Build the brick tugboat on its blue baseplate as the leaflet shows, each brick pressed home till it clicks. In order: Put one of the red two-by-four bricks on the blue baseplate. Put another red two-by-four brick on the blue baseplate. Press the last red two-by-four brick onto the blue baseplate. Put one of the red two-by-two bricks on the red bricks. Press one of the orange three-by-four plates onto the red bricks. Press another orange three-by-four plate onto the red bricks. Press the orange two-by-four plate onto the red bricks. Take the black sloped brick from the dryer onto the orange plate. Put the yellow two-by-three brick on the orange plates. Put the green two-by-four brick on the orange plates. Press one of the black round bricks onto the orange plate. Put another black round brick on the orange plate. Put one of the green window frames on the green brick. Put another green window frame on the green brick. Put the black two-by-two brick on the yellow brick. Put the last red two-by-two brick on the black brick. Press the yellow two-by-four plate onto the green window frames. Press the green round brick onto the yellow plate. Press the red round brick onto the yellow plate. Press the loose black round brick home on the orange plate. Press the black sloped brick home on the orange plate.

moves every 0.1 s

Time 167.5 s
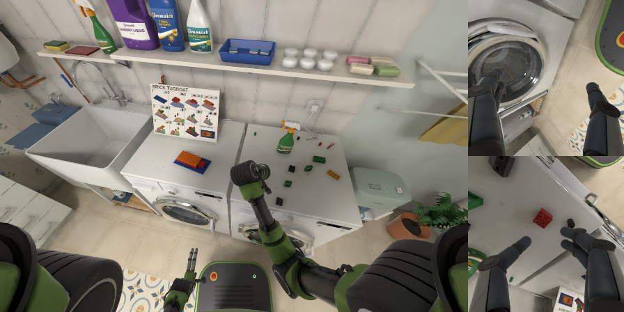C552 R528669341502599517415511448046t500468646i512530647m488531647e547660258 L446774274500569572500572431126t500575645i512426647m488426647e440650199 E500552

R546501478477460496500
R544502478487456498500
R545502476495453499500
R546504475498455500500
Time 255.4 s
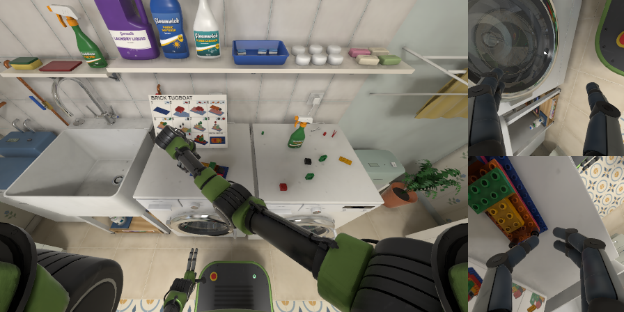C552 R446669365493599489443487419021t500480645i512519647m488519646e501622297 L446774273500570572500572430126t500575645i512426647m488426647e441650199 E500552

R500505497
R501507498
R502507499
R501508499t500498501
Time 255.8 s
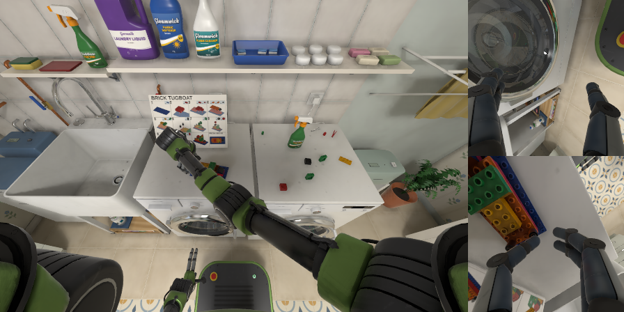C552 R446671364492599488444486419020t500482644i512519647m488519646e502622297 L446774274500570572500572430126t500575645i512426647m488426647e440650199 E500552

R501506499
R501505498t500496502
R501499498
R501493498t500495503
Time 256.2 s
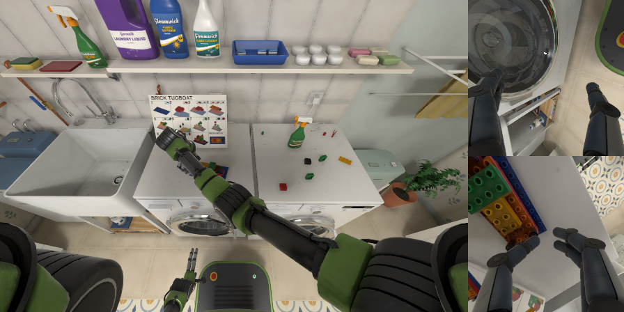C552 R445671364492599489444486419021t500481645i512519647m488519646e501622297 L446774274500569572500572431126t500575645i512426647m488426647e440650199 E500552

R502492499t500495502
hold
R502496499t500501499
hold
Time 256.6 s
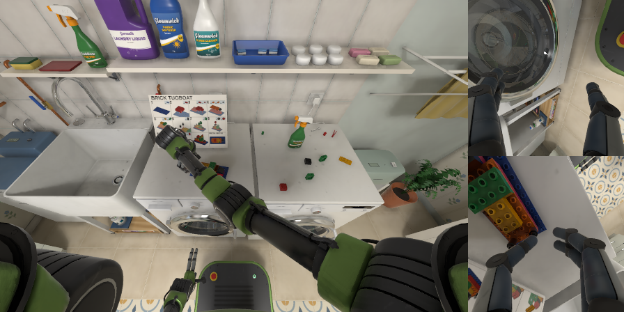C552 R446669364492599488444486419024t500478646i512519647m488519646e502622297 L446774273500570572500572430126t500575645i512426647m488426647e441650199 E500552

Rt500502499
Rt500497500i500504500m500504501
R501494499t500497500
R503488499500501500500
R512477501m500502500
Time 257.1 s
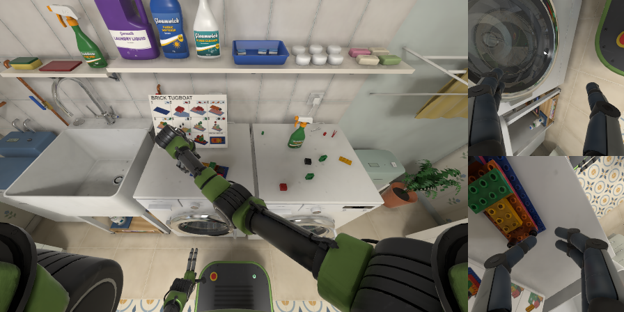C552 R446668364492599488444486419029t500476646i512523647m488522647e502622297 L446774273500570572500572430126t500575645i512426647m488426647e441650199 E500552

R526471503501504500500
R547475505505514502500
R565485506510526505500
R575495507517535510500
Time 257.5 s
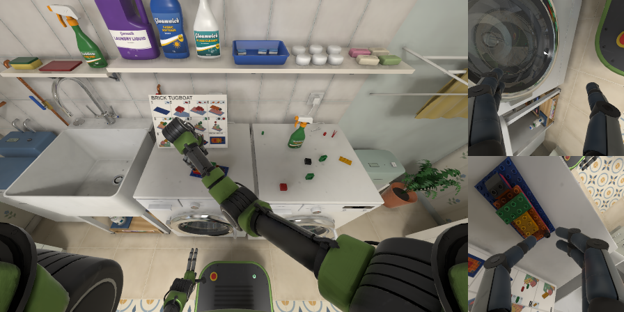C552 R459660366489599494433488426030t500476646i512523647m488523647e509629296 L446774273500570572500572430126t500575645i512426647m488426647e441650199 E500552

R578500507522538514500
R575502506524538516500
R572503505523539518500
R566503505520539520500
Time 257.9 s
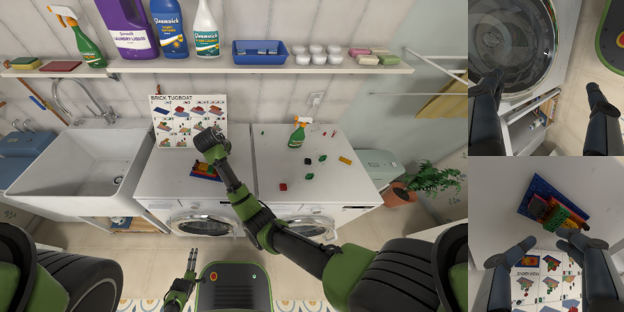C552 R483660369476593528409488459030t500476646i512523647m488523647e526646285 L446774273500570572500572430126t500575645i512426647m488426647e440650199 E500552

R562503505518540523500
R556502505515539526500
R551502504512538528500
R545502504509537530500
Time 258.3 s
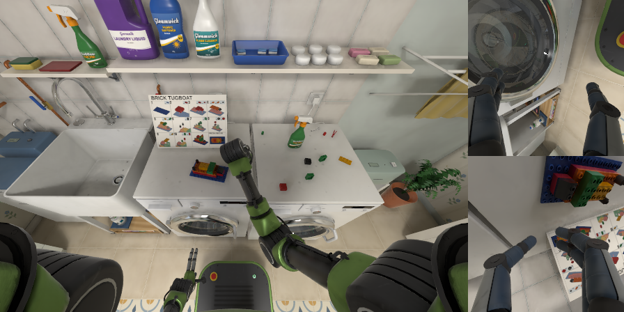C552 R503660372470576557407465499030t500476646i512523647m488523647e539654275 L446774274500570572500572430126t500575645i512426647m488426647e440650199 E500552

R541502503507536532500
R536502503504536533500
R533502503502535534500
R531501503500535535500
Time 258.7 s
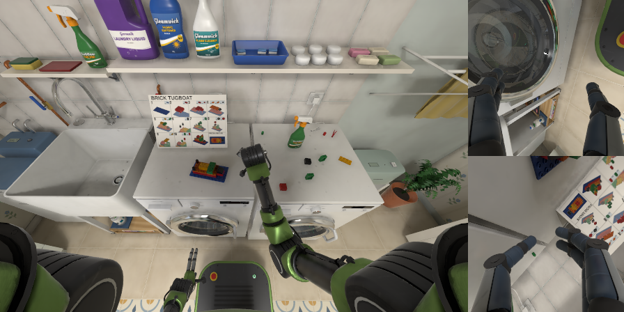C552 R515661374472561574433432531030t500476646i512523647m488523647e546658268 L446774274500570572500572430126t500575645i512426647m488426647e440650199 E500552

R529501502498534535500
R528501502496534535500
R526501502494534535500
R526500503492534535500
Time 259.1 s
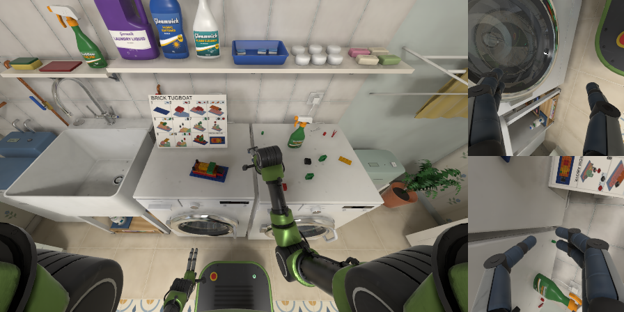C552 R525661375480554582483416551030t500476646i512523647m488523647e551659266 L446774274500570572500572430126t500575645i512426647m488426647e440650199 E500552

R526499503490533534500
R527499504488533534500
R527499504486533533500
R528500504484533532500
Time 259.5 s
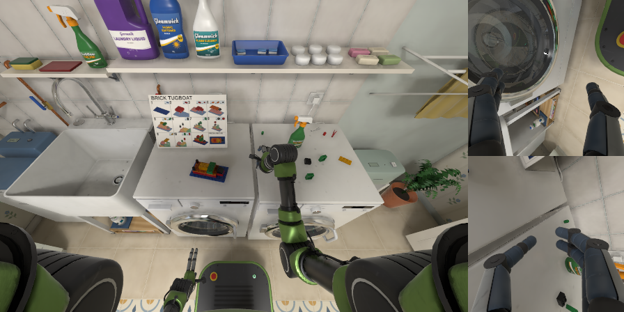C552 R534661377490559580538427558030t500476646i512523647m488523647e554658268 L446774274500570572500572430126t500575645i512426647m488426647e440650199 E500552

R530499504482533531500
R533499505481534530500
R536499506479534528500
R539499507477535526500
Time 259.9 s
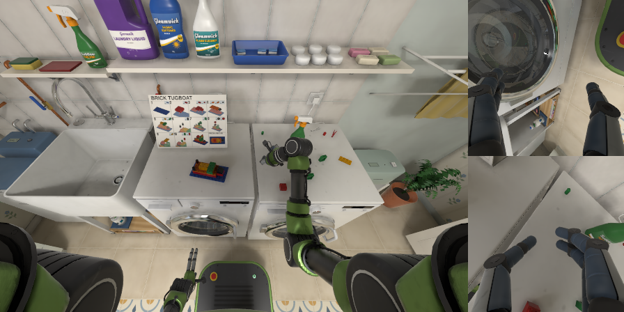C552 R545662378497573568579461546030t500476646i512523647m488523647e557656274 L446774274500570572500572430126t500575645i512426647m488426647e440650199 E500552

R542499507476535524500
R547499508474536521500
R551499508473536517500
R556499509472537514500
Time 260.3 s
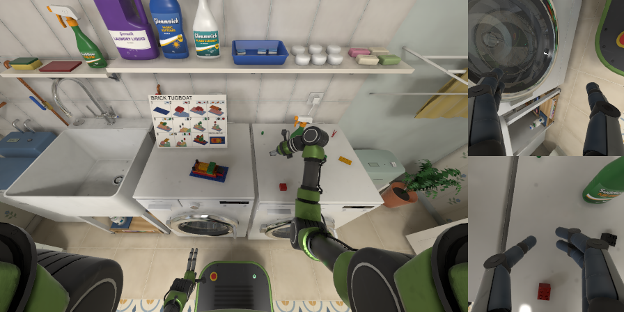C552 R560662381499590544599494515030t500476646i512523647m488523647e564652284 L446774274500570572500572430126t500575645i512426647m488426647e440650199 E500552

R560500510471538510500
R563500511471539507500
R565500511471539504500
R564500510479541503500
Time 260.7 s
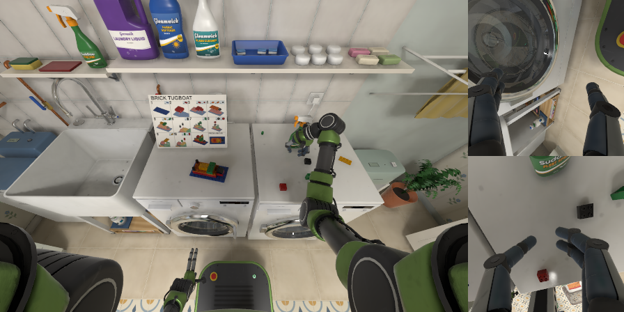C552 R581663384501599510595502470030t500476646i512523647m488523647e573642298 L446774273500570572500572430126t500575645i512426647m488426647e440650199 E500552

R562500509488545502500
R562500507496548501500
R563500507500548500500
R565501508502547500500
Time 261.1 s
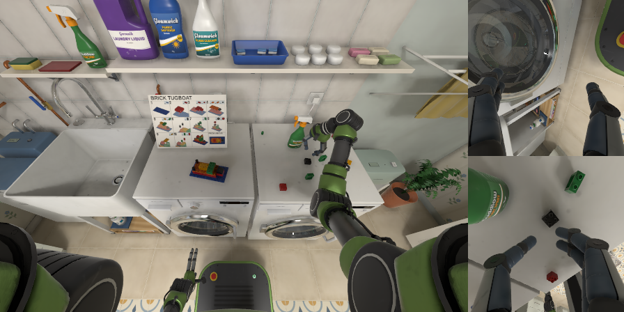C552 R603663387500600498566498425030t500476646i512523647m488523647e582637301 L445774273500570572500572430126t500575645i512426647m488426647e440650199 E500552

R564504508502542499500
R557509508502531499500
R545513505502518498500
R528511503
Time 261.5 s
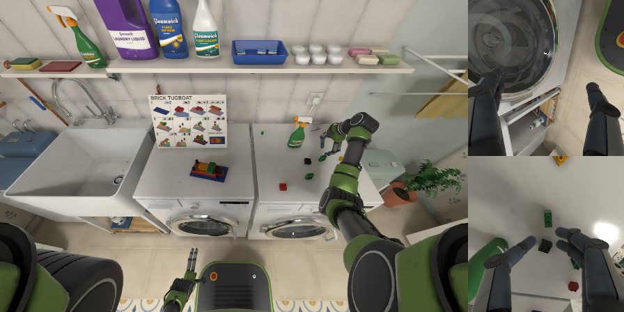C552 R623666390499600499531499405030t500476646i512523647m488523647e588634301 L445774273500570572500572430126t500575645i512426647m488426647e440650199 E500552

hold
hold
R499499499500500500500
R499499499500500500500
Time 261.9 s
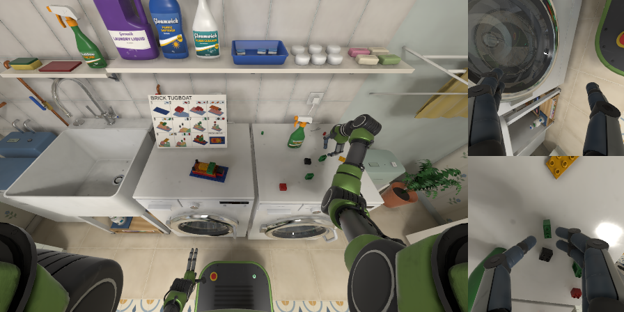C552 R626668390500600500529500404030t500476646i512523647m488523647e589633301 L445774273500570572500572430126t500575645i512426647m488426647e440650199 E500552

R499499499
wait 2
R498499499
R497498499
hold
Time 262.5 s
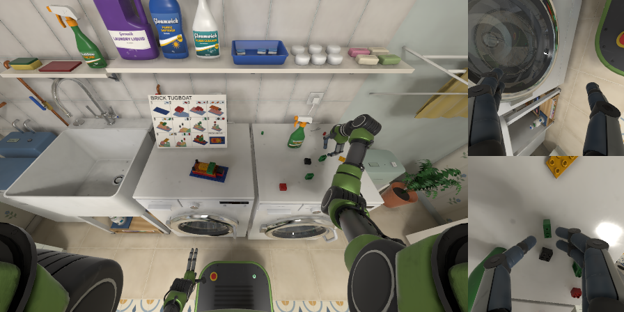C552 R626668390500600500530500404030t500476646i512523647m488523647e589633301 L445774273500570572500572430126t500575645i512426647m488426647e440650199 E500552

hold
hold
R498513497
R496525495
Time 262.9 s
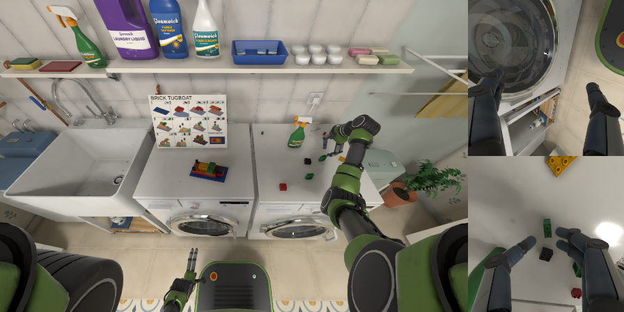C552 R625669390500600500530500404030t500476646i512523647m488523647e589634301 L445774273500570572500572430126t500575645i512426647m488426647e440650199 E500552

R496532495
R498526497
R499516499
hold
